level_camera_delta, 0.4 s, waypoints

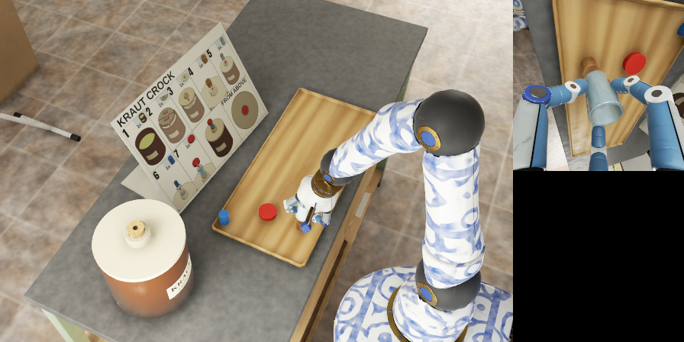R 97 1127 741, -20 95 24, -60 -31 74, 31, tips 0 -23 145, 21 13 145, -19 11 145. Base. Camera 2068, -1 80 60, 100 2 0

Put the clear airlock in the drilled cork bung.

R409389465499479498485t500533479i460475466m540478466
